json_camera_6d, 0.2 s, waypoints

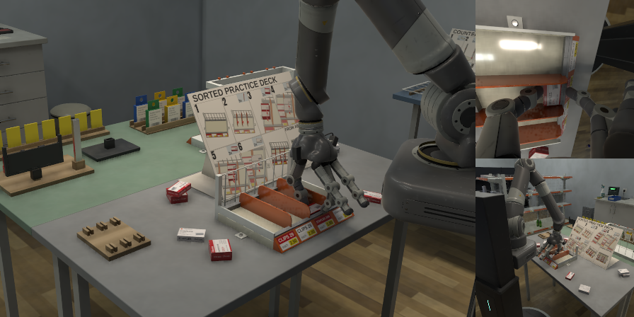R 190 108 1426, 8 97 22, 69 11 -72, 42, tips 0 -34 176, 30 124 157, 0 31 178, -30 123 159. Base. Camera 680, 3 -93 -37
{"arm": {"position": [0.190, 0.108, 1.426], "rotation": [0.723, -0.208, 0.659, 0.687, 0.112, -0.718], "gripper": 0.042, "thumb": [0.000, -0.034, 0.176], "index": [0.030, 0.124, 0.157], "middle": [0.000, 0.031, 0.178], "ring": [-0.030, 0.123, 0.159]}, "base": [0.000, 0.000, 0.000]}

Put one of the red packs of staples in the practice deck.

{"arm": {"position": [0.191, 0.108, 1.426], "rotation": [0.723, -0.203, 0.661, 0.687, 0.107, -0.719], "gripper": 0.041, "thumb": [0.000, -0.033, 0.176], "index": [0.030, 0.125, 0.157], "middle": [0.000, 0.031, 0.178], "ring": [-0.030, 0.125, 0.157]}, "base": [0.000, 0.000, 0.000]}
